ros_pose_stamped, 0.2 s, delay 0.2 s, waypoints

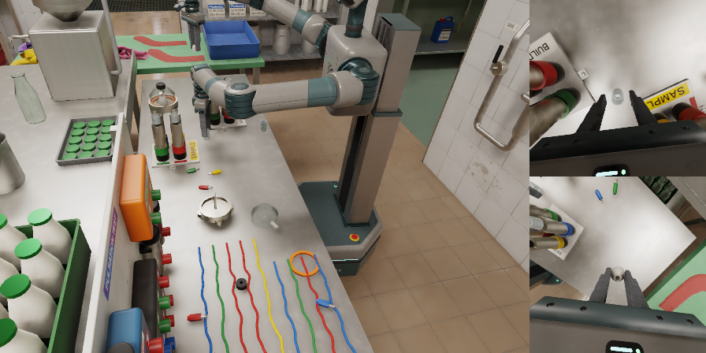R 693 -404 258, 0 0 -100, 62 -78 0, 31. L 640 14 44, 0 0 -100, 19 98 0, 54. Base. Camera 531 1359 888, -9 -77 -64, -100 9 4
right_pose: {position: {x: 0.6928, y: -0.4041, z: 0.2577}, orientation: {x: -0.945, y: -0.328, z: 0.000, w: 0.001}}
right_gripper: {position: 0.0309}
left_pose: {position: {x: 0.6398, y: 0.0138, z: 0.0445}, orientation: {x: -0.095, y: -0.995, z: 0.000, w: 0.002}}
left_gripper: {position: 0.0541}
base: {forward: 0.0000, left: 0.0000, turn_left: 0.000}

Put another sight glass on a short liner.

right_pose: {position: {x: 0.6929, y: -0.4033, z: 0.2585}, orientation: {x: -0.944, y: -0.329, z: -0.001, w: 0.000}}
right_gripper: {position: 0.0262}
left_pose: {position: {x: 0.6402, y: 0.0135, z: 0.0321}, orientation: {x: -0.095, y: -0.995, z: 0.000, w: 0.002}}
base: {forward: -0.0002, left: 0.0003, turn_left: 0.000}
